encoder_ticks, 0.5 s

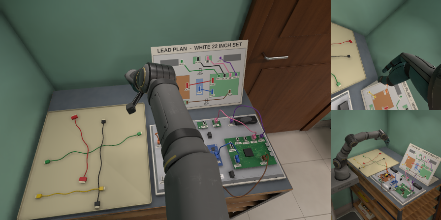R joints 68 29 72 91 -8 35 -39, 575 -36 1144, 22 -5 -97, 84 51 17, 7, tips 12 26 105, 13 53 106, 6 37 62. Torso joints 588. Base. Camera 159 -73 1601, 58 -7 -81, -12 -99 0
2825,2373,2867,3089,1958,2449,1609,7,12,26,105,13,53,106,6,37,62,588,0,0,2048

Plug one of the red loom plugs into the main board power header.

2823,2377,2862,3102,1957,2434,1606,6,12,26,105,12,53,106,5,37,62,550,0,0,2048
